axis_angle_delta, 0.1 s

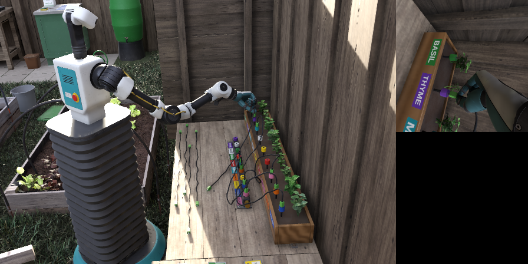R 602 -576 161, 4 -77 -64, 100 5 1, 0, tips 14 39 124, 16 54 125, 6 44 72, -10 40 63, -21 39 57. Base. Camera -1063 -1571 1066, 68 57 -47, 62 -78 -6

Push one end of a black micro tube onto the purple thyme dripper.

position: -0.1 0.2 -0.7; rotation: 0.61 0.79 -0.10 0.5; thumb: 0.2 1.6 -0.6; index: 0.3 -1.7 -0.7; middle: 0.0 0.0 -0.3; ring: 0.0 0.0 -0.3; little: 0.1 0.1 -0.3
base: 0.0 0.0 0.0
